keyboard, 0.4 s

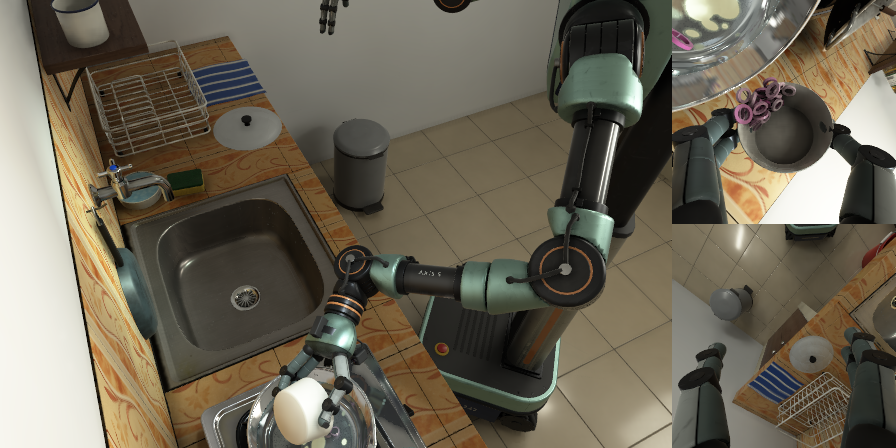R 5 703 1330, 0 100 0, -34 0 -94, 126, tips 0 -75 146, 12 74 147, -12 74 147. L -44 764 291, -37 21 -91, 68 -61 -41, 76, tips 0 49 146, 12 -46 147, -12 -44 147. Camera 1866, 0 76 65, 100 0 0

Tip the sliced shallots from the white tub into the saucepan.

L> d8 r9 w3 q2 j10 x14
